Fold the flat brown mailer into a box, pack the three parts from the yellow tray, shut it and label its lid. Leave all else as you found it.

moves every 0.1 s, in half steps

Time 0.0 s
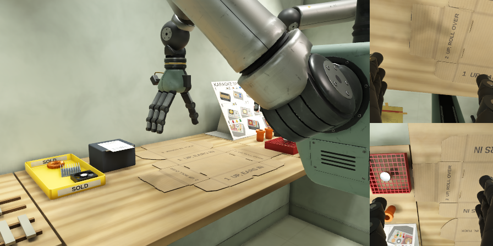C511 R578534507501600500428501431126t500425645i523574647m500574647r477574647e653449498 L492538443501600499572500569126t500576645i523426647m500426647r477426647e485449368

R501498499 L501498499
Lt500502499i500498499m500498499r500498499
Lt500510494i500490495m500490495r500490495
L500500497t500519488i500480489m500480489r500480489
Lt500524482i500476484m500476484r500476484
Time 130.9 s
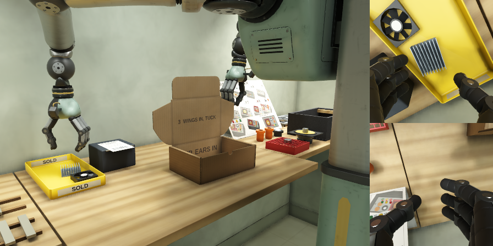C511 R548534544487599491421485440027t500476645i523521646m500521646r477522647e628440550 L407559461500600500400500498065t500542645i523459647m500460646r477459647e434460397

L513512502501422499500
L508510500500450500500
hold
hold
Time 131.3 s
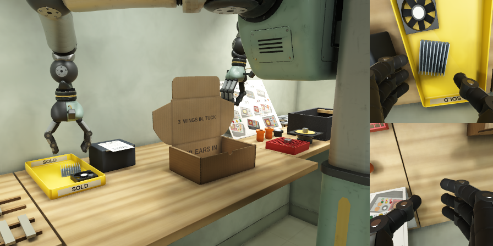C511 R548534544487599491421485440027t500476645i523521646m500521646r477522647e628440550 L409561461500600500411500455064t500542645i523459647m500460647r477460647e434462397

hold
L499492496500536500500t500504500i500497500m500496500r500497500
L496486496500570500500t500507500i500493500m500493500r500493500
L493486495500582500500t500508500i500492500m500492500r500492500
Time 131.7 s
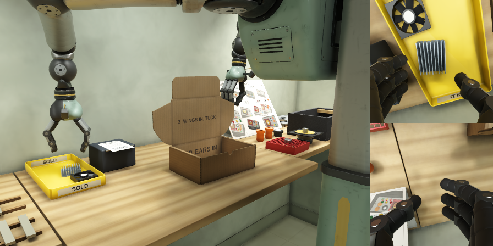C511 R548534544487599491421485440027t500476645i523521646m500521646r477522647e628440550 L408560461500600500402500479070t500544645i523457647m500457647r477457647e434461397

L493488495499584501500
L496492496499584501500
L496496496500584500500i500499500r500499500e501482510
L493498495500584500500
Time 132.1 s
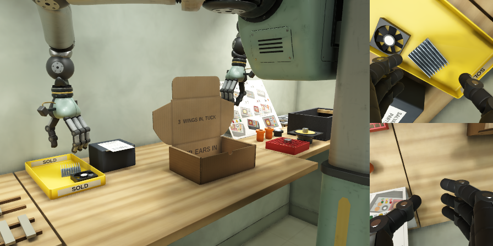C511 R548534544487599491421485440027t500476645i523521646m500521646r477522647e628440550 L407558460500600500408500540080t500549645i523452647m500452647r477452647e434457397

L490502495500584500500
L489510494500584500500
L490514492500578503500
L494508497500550503500
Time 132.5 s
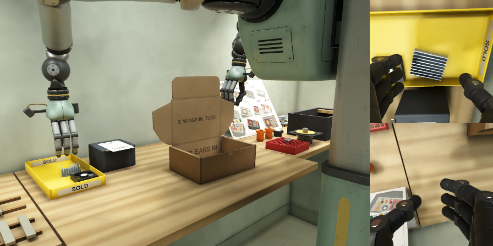C511 R548534544487599491421485440027t500476645i523521646m500521646r477522647e628440550 L404560459500600500448500586080t500550645i523452647m500452647r477452647e434456399

L500502497500518500500
hold
hold
L506492500500464500500t500498500i500502500m500502500r500502500
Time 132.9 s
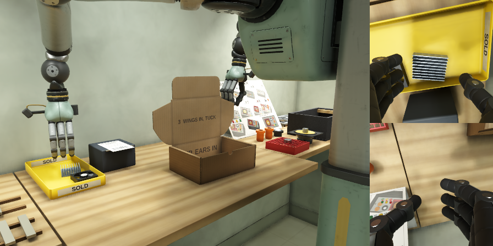C511 R548534544487599491421485440027t500476645i523521646m500521646r477522647e628440550 L404561459500600500455500589080t500550645i523452647m500452647r477452647e434456399

L508486500500430500500t500495500i500505500m500505500r500505500
L510486502500418500500
L510488502500416500500i500505500m500505500r500505500e497504500
L510492502500418500500i500504500m500504500r500504500e497504503
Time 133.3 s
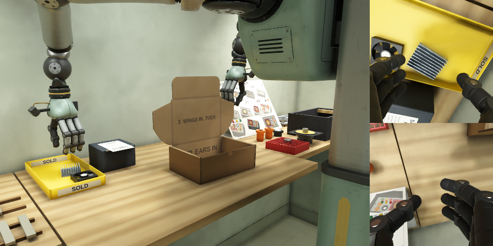C511 R548534544487599491421485440027t500476645i523521646m500521646r477522647e628440550 L405559460500600500418500558073t500546645i523456647m500456647r477456647e434457398

L510494502500416500500t500498500e497510503
L511500501501416499500t500497500i500502500m500502500r500502500e500514500
L513504502501416499500m500502500
L513510502500416500500t500491500i500505500m500505500r500505500
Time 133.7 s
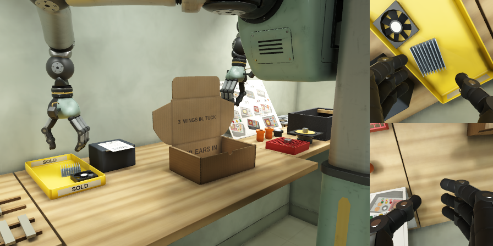C511 R548534544487599491421485440027t500476645i523521646m500521646r477522647e628441550 L407559460500600500400500492067t500544645i523459647m500459647r477459647e434459397

L513514502500422500500t500499500i500501500m500501500r500501500
L510510502500450500500
Lt500502500m500498500
L501498499
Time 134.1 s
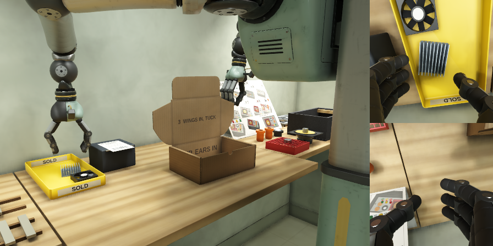C511 R548534544487599491421485440027t500476645i523521646m500521646r477522647e628441550 L409561461500600500411500455063t500542645i523460647m500460647r477460647e434462397

Li500499500r500499500
hold
hold
L499492499500536500500t500503500i500497500m500497500r500497500
L496486496500570500500t500507500i500493500m500493500r500493500
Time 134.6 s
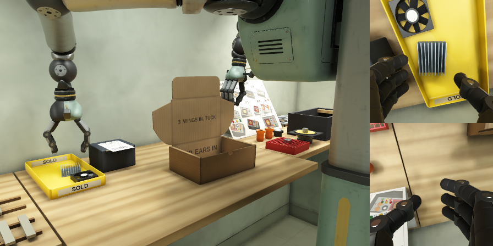C511 R548534544487599491421485440027t500476645i523521646m500521646r477522647e628441550 L408560461500600500404500472067t500543645i523459647m500459647r477459647e434462397

L494486497500584500500t500508500i500492500m500492500r500492500
L494488497500586500500e498482510
L494492497501584501500e502480509
L493494495500584503500
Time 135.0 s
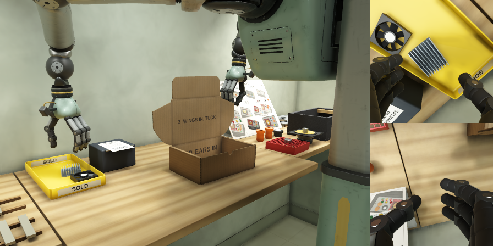C511 R548534544487599491421485440027t500476645i523521646m500521646r477522647e628440550 L407558460500600500406500534080t500549645i523452647m500452647r477452647e434458397

L493500493499584501500
L493504495500584500500
L490510495500584500500
L490512495499580501500
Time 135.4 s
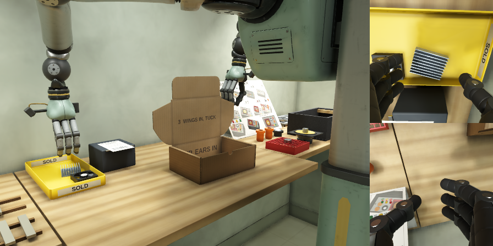C511 R548534544487599491421485440027t500476645i523521646m500521646r477522647e628440550 L405560459500600500438500578080t500550645i523452647m500452647r477452647e434456398

L494508497500552500500
L500502497500518500500
L501498499
hold
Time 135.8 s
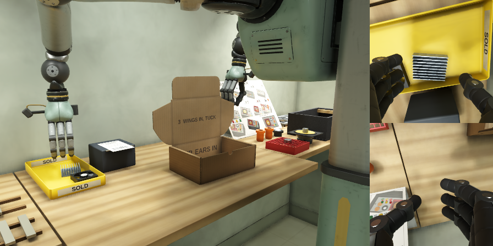C511 R548534544487599491421485440027t500476645i523521646m500521646r477522647e628440550 L404561459500600500458500591080t500550645i523452647m500452647r477452647e434456399

L503496500501494501500t500497500i500502500m500502500r500502500
L506492500501464501500t500495500i500505500m500505500r500505500
L508488500500434500500t500495500e500500503
L508488500500420500500t500498500i500501500m500501500r500501500
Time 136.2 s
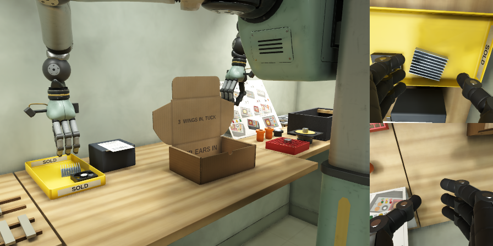C511 R548534544487599491421485440027t500476645i523521646m500521646r477522647e628440550 L405559460500600500430500572073t500546645i523456647m500456647r477456647e434456398

L510488502501416499500t500487499i500506500m500506500r500506500
L508492500501416499500t500501500i500502500m500502500r500502500
L508494500500414500500t500498500i500504500m500504500r500504500
L510500502500418500500t500504500i500499500m500499500r500499500
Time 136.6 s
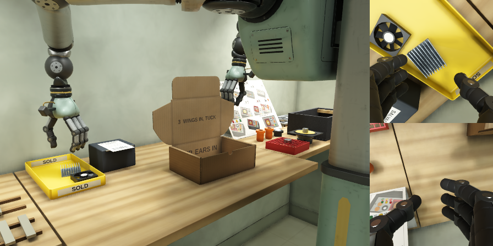C511 R548534544487599491421485440027t500476645i523521646m500521646r477522647e628440550 L406558460500600500401500517066t500542645i523459647m500459647r477459647e434458397

L513504502501418499500t500502500
L513510502501416499500m500499500
L513514502500420500500e499512511
L507508502500450500500e502508509
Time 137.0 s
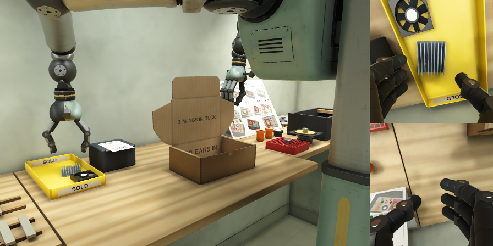C511 R548534544487599491421485440027t500476645i523521646m500521646r477522647e628440550 L408561461500600500408500460069t500544645i523458647m500458647r477458647e434462397

L503500500e501502507
hold
hold
L500494497500536500500t500502500i500498500m500498500r500498500
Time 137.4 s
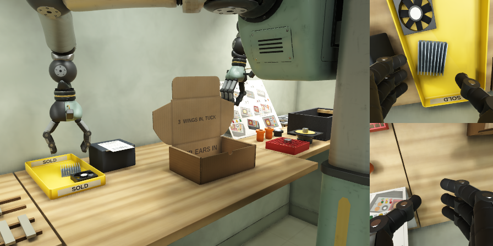C511 R548534544487599491421485440027t500476645i523521646m500521646r477522647e628440550 L408561461500600500408500460069t500544645i523458647m500458647r477458647e434462397

L497488497500570500500t500505500i500495500m500495500r500495500
L496486496500582500500t500506500i500494500m500494500r500494500
L495488494499584501500
L493492495499584501500
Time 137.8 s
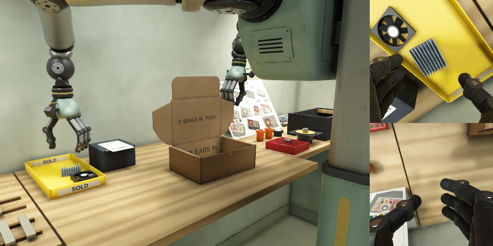C511 R548534544487599491421485440027t500476645i523521646m500521646r477522647e628440550 L407559460500600500402500520079t500549645i523452647m500452647r477452647e434459397

L494494497500586500500
L494498497500584500500e501482513
L493504495500584500500
L490508495501582501500
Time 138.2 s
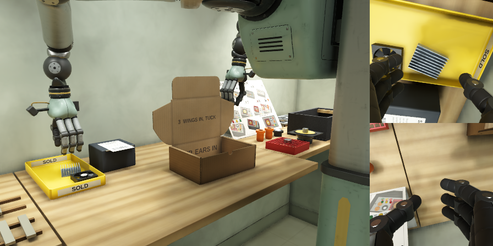C511 R548534544487599491421485440027t500476645i523521646m500521646r477522647e628440550 L405559460501600500433500574080t500550645i523452647m500452647r477452647e434456398

L492514494500578503500
L494508497500548500500
L499502499500520500500
hold
